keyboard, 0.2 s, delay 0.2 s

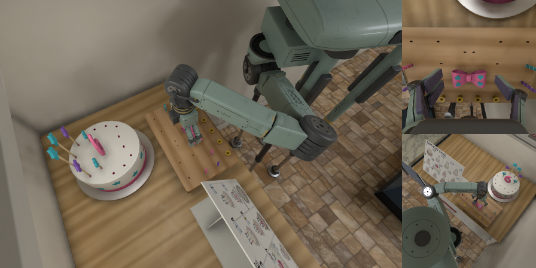R -45 638 354, 0 100 -1, -52 0 85, 104. Base. Camera 1591, 1 88 47, 100 -1 0

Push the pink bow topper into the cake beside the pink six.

> d4 f4 w3
